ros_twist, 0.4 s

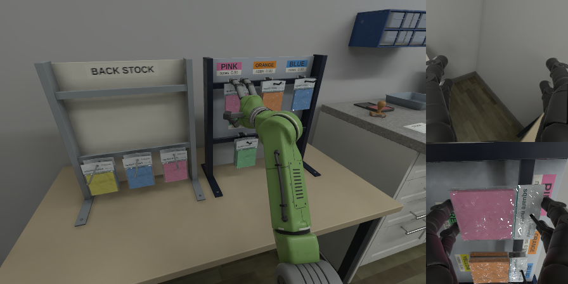R 774 -142 324, 98 20 0, 0 0 100, 112, tips 18 -63 147, 18 66 147, -18 65 147, -18 -62 147. L 325 587 371, 52 83 -20, 85 -48 21, 126, tips 18 74 147, 18 -74 147, -18 -74 147, -18 74 147. Base. Head -5 27. Camera 124 -7 513, 89 -8 -46, -9 -100 0

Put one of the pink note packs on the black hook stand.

right_twist: {linear: {x: 0.028, y: 0.006, z: -0.007}, angular: {x: 0.00, y: 0.00, z: 0.00}}
right_gripper: {position: 0.116}
right_thumb: {thumb_x: 0.000, thumb_y: -0.035, thumb_z: -0.006}
right_index: {index_x: 0.000, index_y: 0.049, index_z: -0.008}
right_middle: {middle_x: 0.000, middle_y: 0.052, middle_z: -0.008}
right_ring: {ring_x: 0.000, ring_y: -0.060, ring_z: -0.007}
left_twist: {linear: {x: 0.000, y: 0.000, z: 0.000}, angular: {x: 0.00, y: 0.00, z: 0.00}}
left_gripper: {position: 0.126}
left_thumb: {thumb_x: 0.000, thumb_y: 0.000, thumb_z: 0.000}
left_index: {index_x: 0.000, index_y: 0.000, index_z: 0.000}
left_middle: {middle_x: 0.000, middle_y: 0.000, middle_z: 0.000}
left_ring: {ring_x: 0.000, ring_y: 0.000, ring_z: 0.000}
cmd_vel: {linear: {x: 0.000, y: 0.000}, angular: {z: 0.000}}
head: {pan: 0.00, tilt: 0.00}
